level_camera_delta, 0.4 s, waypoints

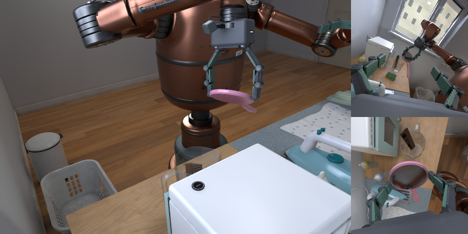R 133 282 652, -1 97 -23, -81 13 57, 114. L 446 178 751, -91 7 -40, -41 -21 89, 138. Camera 561, -3 46 89, 100 6 0

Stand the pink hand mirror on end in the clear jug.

R422441406458474529489 L500501500
